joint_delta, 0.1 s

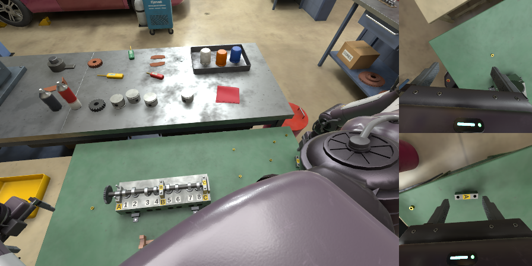R joints 64 94 -129 74 -25 16 33, 163 -656 57, -1 1 -100, -73 69 1, 69. L joints 12 -5 22 98 -28 -109 35, 480 304 182, 0 0 -100, 50 -87 0, 110. Torso joints 836. Base. Head -36 54. Camera 114 -47 792, 47 -34 -81, -59 -81 0

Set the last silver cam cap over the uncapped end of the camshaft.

R497497496499509498506500 L499499500501500499500500 B500500500
